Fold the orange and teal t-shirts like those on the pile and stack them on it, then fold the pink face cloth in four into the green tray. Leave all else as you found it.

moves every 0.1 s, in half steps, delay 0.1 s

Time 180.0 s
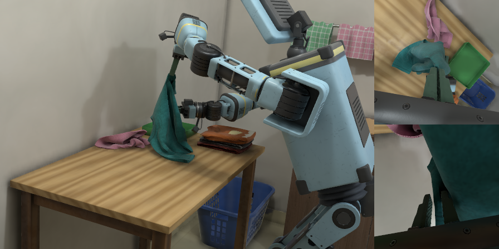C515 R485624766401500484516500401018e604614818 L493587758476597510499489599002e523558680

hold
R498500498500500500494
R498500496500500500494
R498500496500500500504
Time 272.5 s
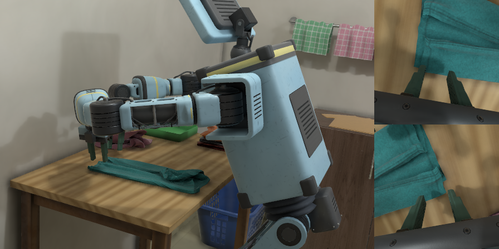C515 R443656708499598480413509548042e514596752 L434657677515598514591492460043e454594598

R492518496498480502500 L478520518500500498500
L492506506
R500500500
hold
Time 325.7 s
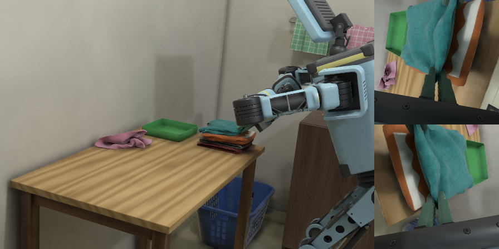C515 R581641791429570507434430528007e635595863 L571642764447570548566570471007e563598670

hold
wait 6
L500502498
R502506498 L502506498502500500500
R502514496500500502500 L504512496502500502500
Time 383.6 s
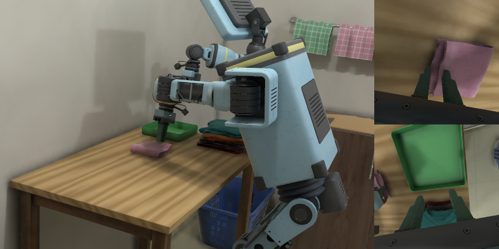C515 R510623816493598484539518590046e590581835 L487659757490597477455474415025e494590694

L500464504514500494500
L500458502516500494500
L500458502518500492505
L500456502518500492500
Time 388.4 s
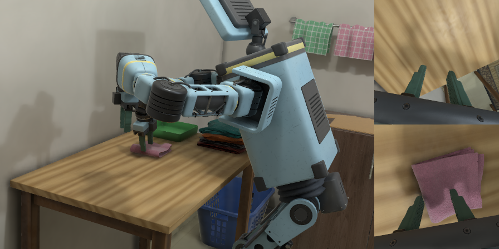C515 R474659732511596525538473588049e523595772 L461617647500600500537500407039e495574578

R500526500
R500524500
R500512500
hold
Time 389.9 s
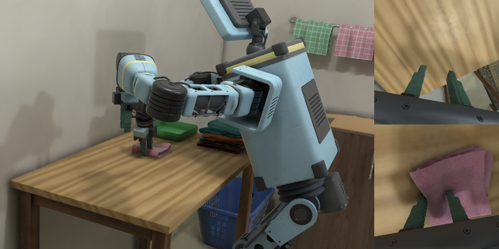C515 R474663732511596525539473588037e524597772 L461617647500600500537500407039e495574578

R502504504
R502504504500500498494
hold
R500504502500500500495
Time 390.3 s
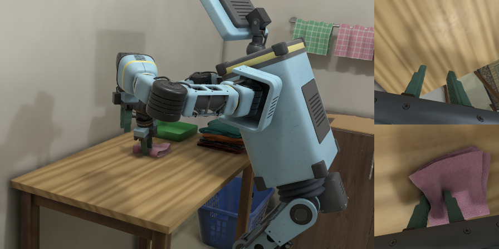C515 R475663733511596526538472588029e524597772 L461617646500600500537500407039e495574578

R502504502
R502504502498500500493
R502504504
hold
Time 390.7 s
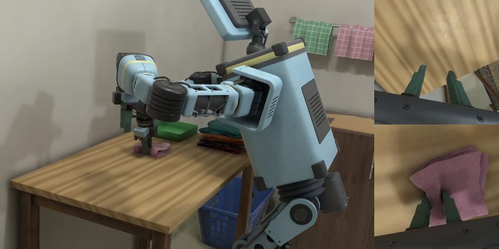C515 R475663734511596525538472588023e524597773 L461617646500600500537500407039e495574578

hold
R500506502500500500490
R500506502500500500490
R500506498498500500490
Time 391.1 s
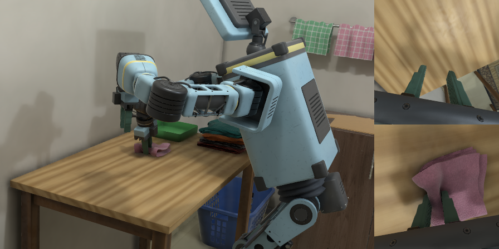C515 R475663734511596526538472588019e524597773 L461617647500600500537500407039e495574578

R500506500498500500490
R502506500498500500491
R502508498498500500491
R500508498498500500491
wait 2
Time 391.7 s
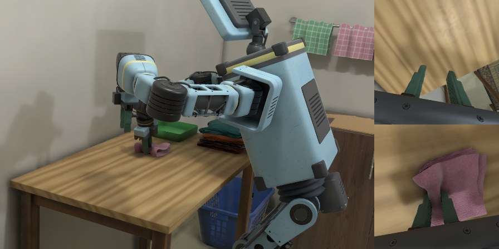C515 R475663734511596526539472588018e524597773 L461617647500600500537500407039e495574578

R502496498502500498500
R502484500506500496500
R500478500506500496500
R500474502508500496500
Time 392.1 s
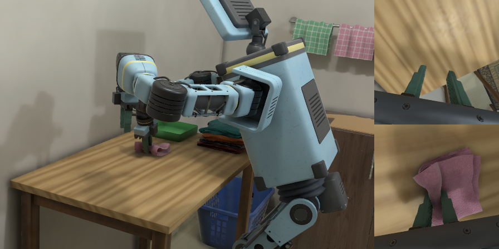C515 R475660734513595529538468587016e524595771 L461617647500600500537500407039e495574578

R502468506510500496500
R504464510510500496500
R504462510512500494500
R502462512512500494500e494470488
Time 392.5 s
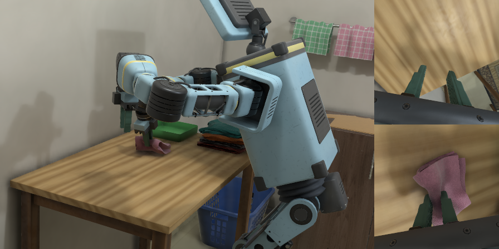C515 R476652736516592536537461584016e523591770 L461617647500600500537500407039e495574578

R502464510512500494500e496462490
R502462512512500496500e494458490
R504462510512500494500e496456486
R504460512512500494500e498454486
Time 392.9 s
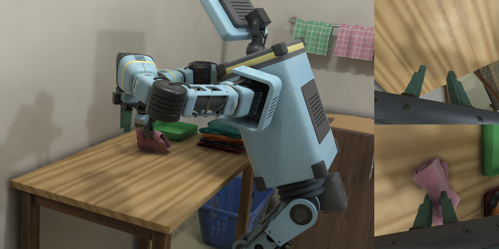C515 R476644738519588543535453581016e521583767 L461617647500600500537500407039e495575578

R504460522510500496500e500454498
R506458532510500496500e504452508
R508458538510500496500e506452512
R508456538510500494500e510452512
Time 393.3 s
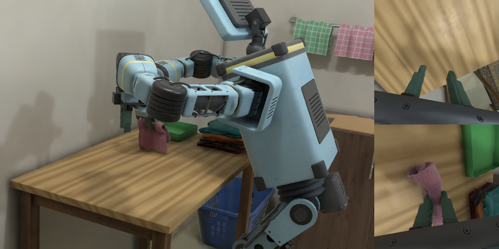C515 R478635744521584549534446577016e522572768 L461617647500600500537500407039e495574578

R508456538508500494500e510450510
R508456536508500496500e510450508
R508458536510500496500e510460508
R506460534510500496500e508464508
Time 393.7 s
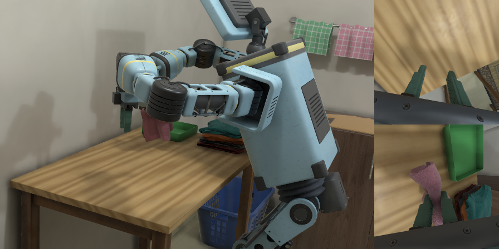C515 R479626753524581554532441574016e524562771 L461617647500600500537500407039e495574578

R504476522e506478502
Re504488498
hold
hold
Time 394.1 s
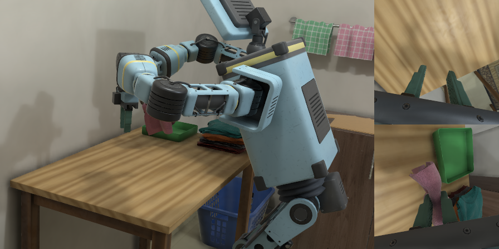C515 R480623755525579556531439573016e525559771 L461617647500600500537500407039e495574578

hold
hold
hold
hold
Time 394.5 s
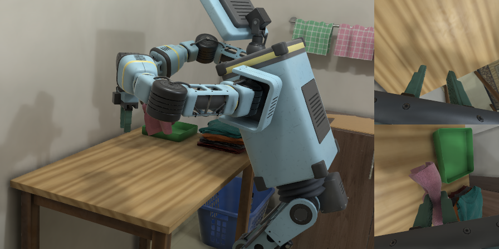C515 R480623755524579556531439573016e525559771 L461617647500600500537500407039e495574578

hold
hold
hold
hold
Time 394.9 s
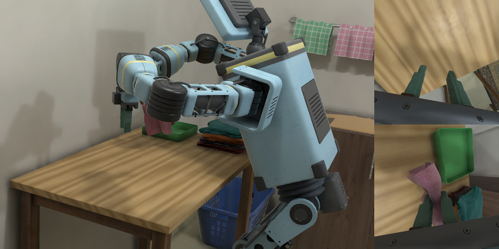C515 R480623755524579556531439573016e525559771 L461617647500600500537500407039e495574578

hold
hold
hold
hold
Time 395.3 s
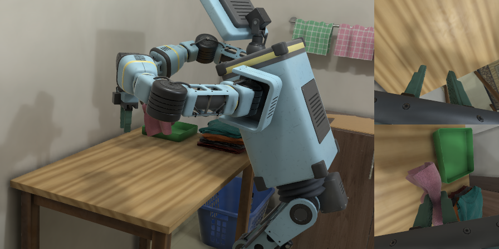C515 R480623755524579556531439573016e525559771 L461617647500600500537500407039e495574578

hold
hold
hold
hold
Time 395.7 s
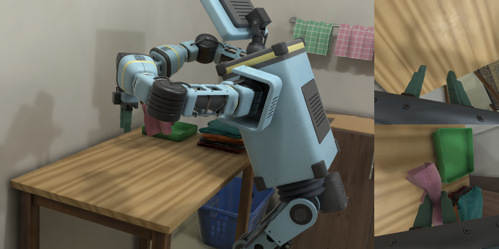C515 R480623755524579556531439573016e525559771 L461617647500600500537500407039e495574578

hold
hold
hold
hold
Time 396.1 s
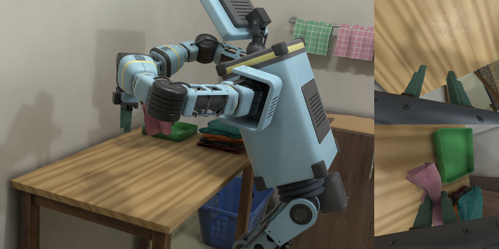C515 R480623755524579556531439573016e525559771 L461617647500600500537500407039e495574578

hold
hold
hold
hold
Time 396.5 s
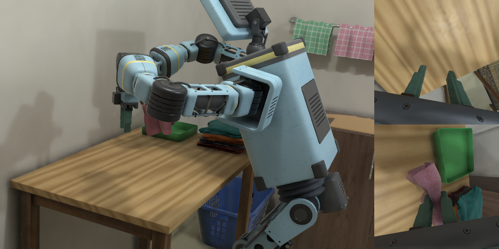C515 R480623755524579556531439573016e525559771 L461617647500600500537500407039e495574578

R510498532504500498500
R518498564506502498500
R522498580506502498500
R522498578508500498500
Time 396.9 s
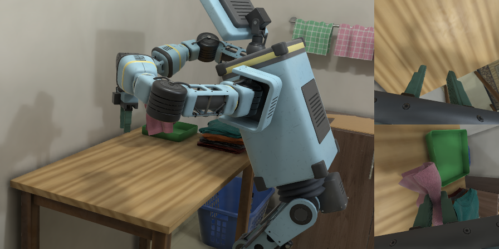C515 R483623766526577558531437571016e528558780 L461617647500600500537500407039e495574578

R520496576508500498500e524484546
R520496574506502498500e524484542
R520496574506502496500e526490544
R522498576506500496500e528490544
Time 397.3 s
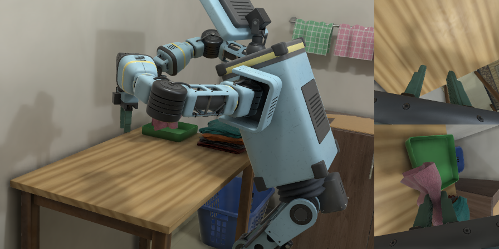C515 R487622783527574561531433568016e533555790 L461617646500600500537500407039e495574578

R520496576508500498500
R520498576508500498500
R520496574508500498500
R520496576506500498500
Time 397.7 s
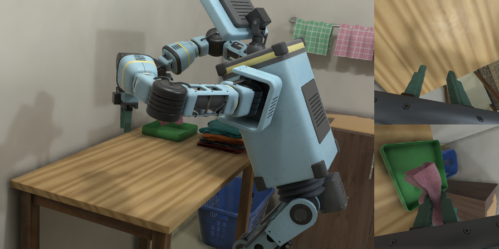C515 R492621799528571564530430565016e539554799 L461617646500600500537500407039e495574578

R520496576506502498500e530490532
R522498576508502498500
R522496574508500498500
R520498570506500498500
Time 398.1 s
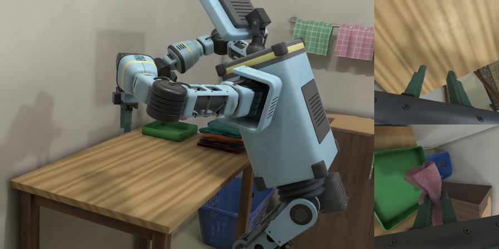C515 R496621816529568567529427561016e545553806 L461617646500600500537500407039e495575578

R514508552506500498500
R510518532
R508522520504500498500
R510522518
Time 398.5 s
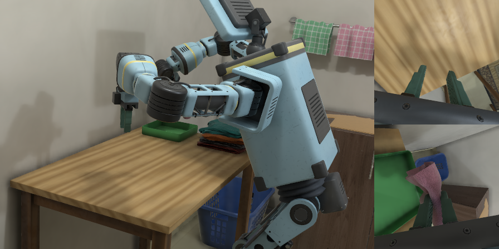C515 R499624824530566569529425559016e548555810 L461617647500600500537500407039e495575578

R510524520
R508522520504500500500
R508522520
R508520518504500498500
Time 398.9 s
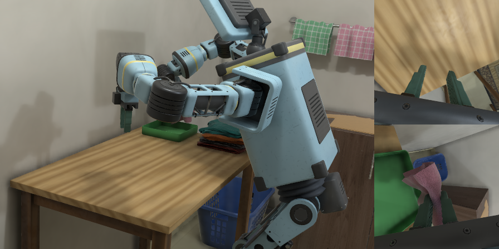C515 R500629829530565570529424558016e549558812 L461617647500600500537500407039e495575578

R506514512
hold
hold
hold
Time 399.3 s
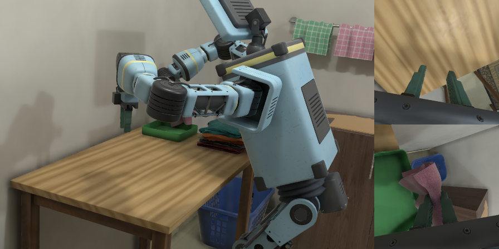C515 R501631830531564570528423558016e549559812 L461617647500600500537500407039e495575578

hold
hold
hold
hold
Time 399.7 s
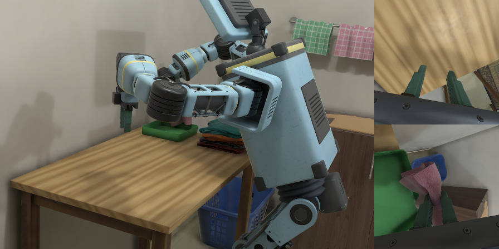C515 R501631830531564570528423558016e549559812 L461617647500600500537500407039e495575578

R500508498
R502516498504500498500
R502520498506500498500
R500518498506500498500
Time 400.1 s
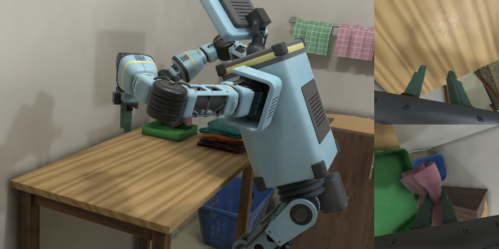C515 R501633830531563571528422556016e548560812 L461617647500600500537500407039e495575578

R496516492
R494512486
R492512482
R492512482
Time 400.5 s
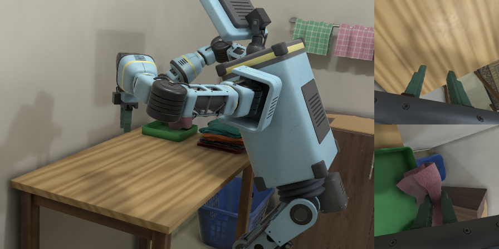C515 R500636827531562572527421555016e545563810 L461617647500600500537500407039e495575578

R492510482500500500500
R492508482
R492508482498500500500
R492510482
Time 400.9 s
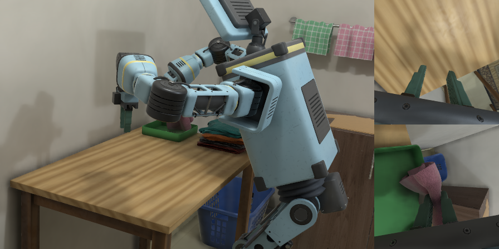C515 R498639823531562572527422556016e543565808 L461617647500600500537500407039e495575578

R492510482
R492508482498500500500
R492508482498500502500
R492510482498500502500
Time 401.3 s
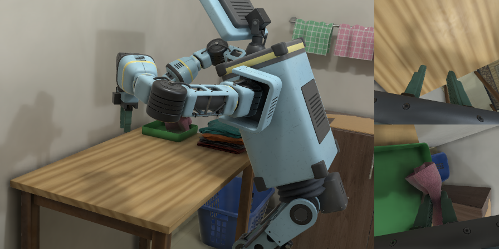C515 R497641819531564570528423558016e541566807 L461617647500600500537500407039e495575578

R492514480498500502500
R492516480496500502500
R492516480494500502500
R490518480492500504500
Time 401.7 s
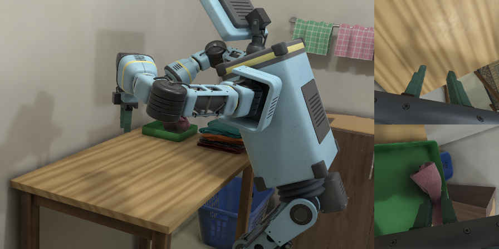C515 R495644815530567568529426560016e539568805 L461617647500600500537500407039e495575578

R490518480492500504500
R492516482494500502500
R496510488496500502500e496498494
hold
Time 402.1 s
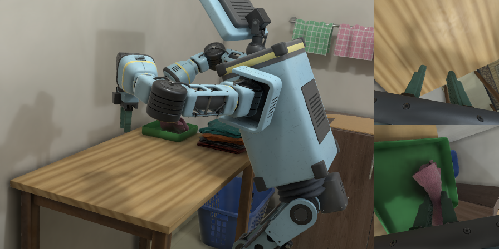C515 R493647811528570565530429563016e538570804 L461617647500600500537500407039e495575578

hold
hold
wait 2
R496508496496500502500
R494518490490500504500
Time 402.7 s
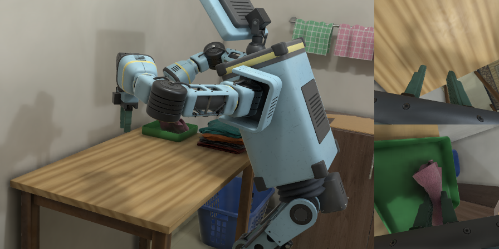C515 R493648811528571564531430564016e538570804 L461617647500600500537500407039e495574578

R494522488490500504500
R496522488490500506500
R496522488490500506500
R494520488488500504500
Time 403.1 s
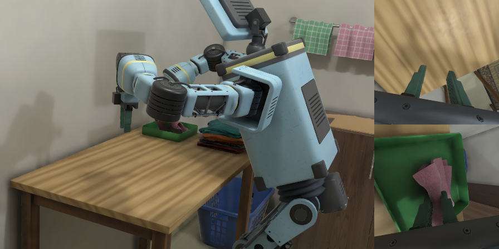C515 R492653808525577559533436569016e539572805 L461617647500600500537500407039e495574578

R494520490486500506500
R498520494486500508500
R500518496486500508500
R498518496484500506500
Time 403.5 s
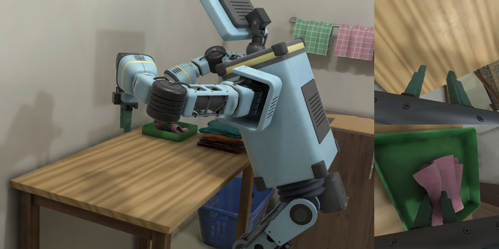C515 R491657807522583551536445575016e541574808 L461617647500600500537500407039e495574578

R498518496484502506500
R498518496486502506500
R498510498492500504500
R500504500
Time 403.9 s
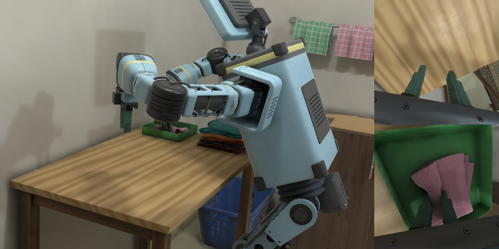C515 R491660806519588543538453580016e543576810 L461617647500600500537500407039e495574578

hold
hold
R500502498494500504500
R498500498488500506509
R498500498486500506500
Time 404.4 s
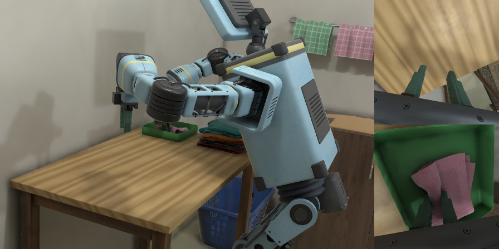C515 R491660806517589541538455581016e545576812 L461617646500600500537500407039e495574578

R500500498486500506510
R498500496488500506505
R498498498488500506503e514494512
R498498496486500504500
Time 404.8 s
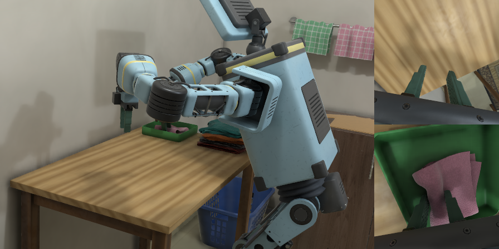C515 R490660805514594532540465585025e548575815 L461617647500600500537500407039e495574578

R498496496486500504507
R500492498490500504500
R500484498492500504500
R500480498494500504500
